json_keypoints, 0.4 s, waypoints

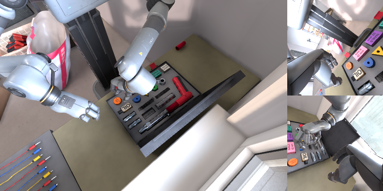R 481 -262 235, 0 0 -100, 84 54 0, 40, tips 17 18 124, 26 75 125, 6 75 124, -13 40 66. L 461 -114 159, -1 -37 -93, 100 -3 0, 40, tips 17 -19 124, 26 -75 124, 6 -75 125, -13 -40 67. Base. Camera 793 -199 758, -39 24 -89, 63 77 -7
{"right": {"points": [480.4, -261.5, 354.5, 455.4, -278.0, 234.5, 506.2, -245.6, 234.6], "thumb": [17.1, 18.2, 124.0], "index": [26.1, 74.8, 125.0], "middle": [5.6, 75.2, 124.5], "ring": [-13.1, 40.2, 66.4]}, "left": {"points": [462.4, -69.3, 270.6, 490.5, -115.0, 159.2, 430.8, -113.4, 159.4], "thumb": [16.6, -18.6, 123.9], "index": [26.1, -74.8, 124.5], "middle": [5.6, -74.9, 124.7], "ring": [-13.1, -40.3, 66.6]}, "base": [0.0, 0.0, 0.000]}

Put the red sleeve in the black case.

{"right": {"points": [480.3, -261.2, 355.3, 455.3, -277.8, 235.2, 506.2, -245.4, 235.3], "thumb": [17.2, 18.0, 124.0], "index": [26.2, 74.8, 125.0], "middle": [5.6, 75.2, 124.4], "ring": [-13.2, 40.2, 66.5]}, "left": {"points": [439.4, -16.1, 271.1, 484.9, -44.3, 158.9, 423.8, -67.3, 158.9], "thumb": [16.7, -15.7, 123.9], "index": [26.1, -77.6, 124.5], "middle": [5.6, -77.7, 124.7], "ring": [-13.3, -40.4, 66.3]}}
